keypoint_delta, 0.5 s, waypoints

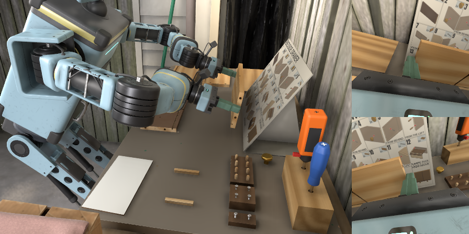R 189 416 853, 93 31 -18, -19 1 -98, 0. L 247 417 1175, 94 31 -16, -16 -1 -99, 0. Base. Camera 551, 0 46 89, 100 0 0

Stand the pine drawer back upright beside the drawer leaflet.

R501544499510464507509465498 L500544494507465489510466498 B500500500
